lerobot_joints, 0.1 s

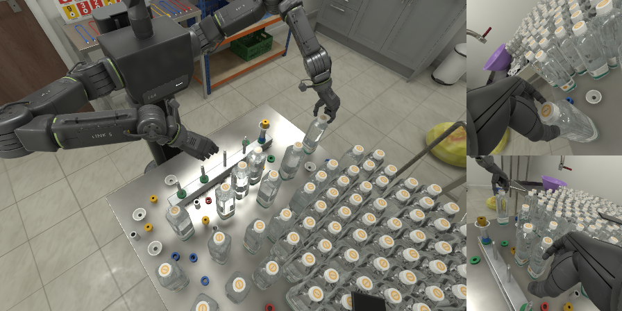R joints 116 49 -108 120 95 -41 52, 462 -48 249, -19 36 -91, 88 47 0, 28, tips 13 11 105, 13 67 105, 5 37 62, -8 34 56, -18 33 50. L joints -37 130 18 94 94 -35 45, 583 393 202, 0 0 -100, -98 -18 0, 26, tips 12 -12 105, 12 -67 106, 6 -36 60, -8 -34 52, -18 -33 47. Torso joints 694. Base. Camera 832 -266 823, -43 38 -82, 63 77 3
{"right_j1.pos": 116.1, "right_j2.pos": 49.3, "right_j3.pos": -107.9, "right_j4.pos": 119.5, "right_j5.pos": 95.3, "right_j6.pos": -41.4, "right_j7.pos": 52.0, "right_grip.pos": 35, "right_thumb_x.pos": 12.7, "right_thumb_y.pos": 11.1, "right_thumb_z.pos": 104.7, "right_index_x.pos": 12.7, "right_index_y.pos": 67.0, "right_index_z.pos": 105.0, "right_middle_x.pos": 5.2, "right_middle_y.pos": 36.9, "right_middle_z.pos": 61.9, "right_ring_x.pos": -8.1, "right_ring_y.pos": 34.0, "right_ring_z.pos": 55.6, "right_little_x.pos": -18.0, "right_little_y.pos": 32.9, "right_little_z.pos": 49.9, "left_j1.pos": -36.8, "left_j2.pos": 129.8, "left_j3.pos": 18.5, "left_j4.pos": 94.1, "left_j5.pos": 94.1, "left_j6.pos": -35.0, "left_j7.pos": 45.1, "left_grip.pos": 33, "left_thumb_x.pos": 12.5, "left_thumb_y.pos": -12.4, "left_thumb_z.pos": 104.7, "left_index_x.pos": 12.5, "left_index_y.pos": -66.7, "left_index_z.pos": 105.6, "left_middle_x.pos": 5.6, "left_middle_y.pos": -36.2, "left_middle_z.pos": 60.3, "left_ring_x.pos": -8.4, "left_ring_y.pos": -33.7, "left_ring_z.pos": 51.6, "left_little_x.pos": -18.4, "left_little_y.pos": -33.0, "left_little_z.pos": 46.5, "t1.pos": 694.5, "forward.pos": 0.0, "left.pos": 0.0, "turn_left.pos": 0.0}

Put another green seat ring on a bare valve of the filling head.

{"right_j1.pos": 116.1, "right_j2.pos": 49.3, "right_j3.pos": -107.9, "right_j4.pos": 119.6, "right_j5.pos": 95.3, "right_j6.pos": -41.4, "right_j7.pos": 52.0, "right_grip.pos": 35, "right_thumb_x.pos": 12.6, "right_thumb_y.pos": 11.3, "right_thumb_z.pos": 104.7, "right_index_x.pos": 12.7, "right_index_y.pos": 67.0, "right_index_z.pos": 105.0, "right_middle_x.pos": 5.2, "right_middle_y.pos": 36.7, "right_middle_z.pos": 61.3, "right_ring_x.pos": -8.2, "right_ring_y.pos": 33.8, "right_ring_z.pos": 54.9, "right_little_x.pos": -17.9, "right_little_y.pos": 32.9, "right_little_z.pos": 49.9, "left_j1.pos": -34.5, "left_j2.pos": 129.4, "left_j3.pos": 20.2, "left_j4.pos": 94.5, "left_j5.pos": 97.3, "left_j6.pos": -37.2, "left_j7.pos": 45.0, "left_grip.pos": 32, "left_thumb_x.pos": 12.5, "left_thumb_y.pos": -12.5, "left_thumb_z.pos": 104.7, "left_index_x.pos": 12.7, "left_index_y.pos": -65.6, "left_index_z.pos": 105.6, "left_middle_x.pos": 5.7, "left_middle_y.pos": -36.3, "left_middle_z.pos": 61.9, "left_ring_x.pos": -8.5, "left_ring_y.pos": -33.8, "left_ring_z.pos": 53.5, "left_little_x.pos": -18.0, "left_little_y.pos": -33.1, "left_little_z.pos": 47.3, "t1.pos": 694.5, "forward.pos": 0.0, "left.pos": 0.0, "turn_left.pos": 0.0}
